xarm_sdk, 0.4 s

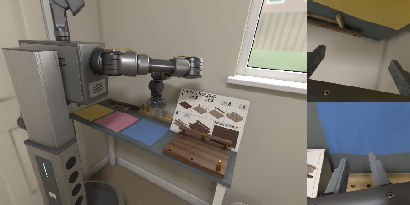R 361 -384 101, 12 -3 -99, 1 100 -3, 34. L 424 187 115, 85 -15 -50, 14 99 -5, 110. Base. Camera -560 -684 576, 88 31 -37, 35 -94 3
right.set_servo_cartesian([361.4, -384.1, 100.8, -178.1, 7.0, 179.7])
right.set_gripper_position(265)
left.set_servo_cartesian([424.4, 186.5, 115.3, -173.7, 60.0, 177.2])
left.set_gripper_position(850)
base.move(0.0, 0.0, 0.0)

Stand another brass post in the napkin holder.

right.set_servo_cartesian([426.0, -308.4, 97.2, -178.0, 6.9, 180.1])
left.set_servo_cartesian([424.3, 186.7, 115.6, -173.6, 60.0, 177.2])
